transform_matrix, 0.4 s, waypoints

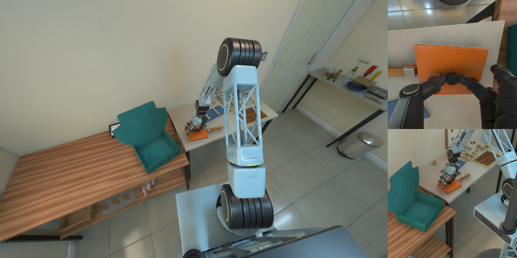R 700 3 65, 7 10 -99, -5 99 9, 24, tips 0 -25 175, 30 95 176, 0 22 177, -30 95 176. Camera 15 186 919, 63 -14 -77, -22 -98 0
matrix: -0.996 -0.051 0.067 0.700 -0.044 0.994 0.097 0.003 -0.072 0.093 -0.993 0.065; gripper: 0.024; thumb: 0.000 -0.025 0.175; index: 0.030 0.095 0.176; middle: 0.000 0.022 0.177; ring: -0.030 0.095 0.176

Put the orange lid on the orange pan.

matrix: -0.997 -0.051 0.066 0.700 -0.045 0.994 0.097 0.003 -0.070 0.093 -0.993 0.066; gripper: 0.030; thumb: 0.000 -0.029 0.175; index: 0.030 0.094 0.176; middle: 0.000 0.026 0.178
